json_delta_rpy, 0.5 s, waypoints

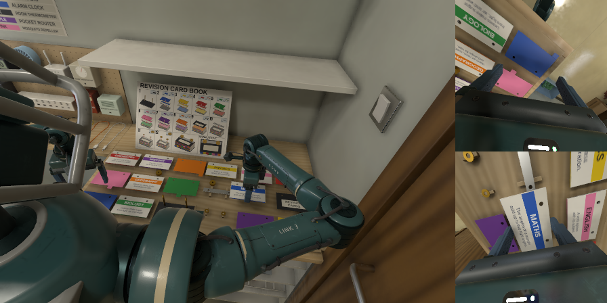R 436 -352 69, 0 0 -100, 100 -3 0, 75. L 361 191 110, 0 0 -100, -36 93 0, 110. Base. Camera -96 -286 700, 76 3 -65, 9 -99 6

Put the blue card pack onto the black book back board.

{"right": {"position": {"x": -52.7, "y": 136.2, "z": 34.8}, "rotation": {"roll": 0.1, "pitch": 0.2, "yaw": 0.0}, "grip": 0.63}, "left": {"position": {"x": -7.4, "y": -5.2, "z": -35.2}, "rotation": {"roll": -0.4, "pitch": 0.1, "yaw": 51.0}, "grip": 0.80}, "base": {"forward": -0.2, "left": -0.2, "turn_left": 0.0}}
